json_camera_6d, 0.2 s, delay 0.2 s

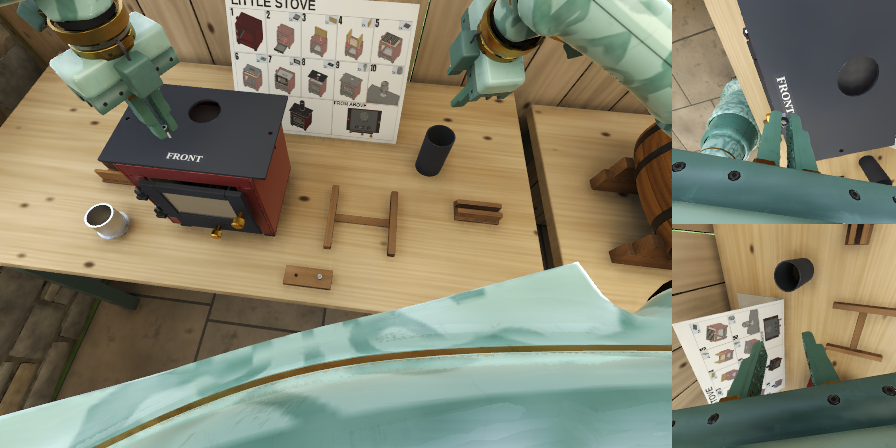R 188 -214 488, -4 2 100, 10 99 -2, 40. L -242 -138 443, 1 45 89, 59 -72 36, 8. Base. Head -14 64. Camera 655, 0 -44 -90
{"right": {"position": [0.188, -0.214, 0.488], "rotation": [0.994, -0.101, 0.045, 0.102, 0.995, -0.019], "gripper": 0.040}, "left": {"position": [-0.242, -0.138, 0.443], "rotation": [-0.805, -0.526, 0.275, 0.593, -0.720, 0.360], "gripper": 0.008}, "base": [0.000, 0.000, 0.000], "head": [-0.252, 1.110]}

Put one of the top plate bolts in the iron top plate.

{"right": {"position": [0.188, -0.214, 0.488], "rotation": [0.994, -0.101, 0.045, 0.102, 0.995, -0.019], "gripper": 0.040}, "left": {"position": [-0.315, -0.181, 0.480], "rotation": [-0.943, -0.299, 0.148, 0.334, -0.842, 0.425], "gripper": 0.000}, "base": [0.000, 0.000, 0.000], "head": [-0.252, 1.110]}
